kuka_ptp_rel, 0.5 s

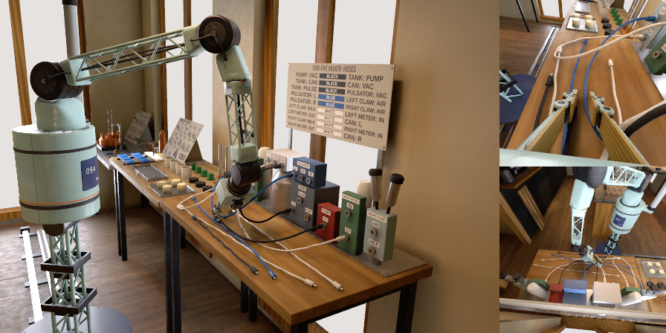R joints 5 71 102 -133 -49 6, 625 133 29, -39 60 -71, 83 55 1, 28. Torso joints 335. Base. Camera 948 -1480 639, -12 96 -24, 99 13 2

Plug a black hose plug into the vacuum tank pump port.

PTP_REL {A1 -0.12, A2 0.03, A3 -0.33, A4 -0.63, A5 -0.14, A6 1.14}
GRIP(28.0)
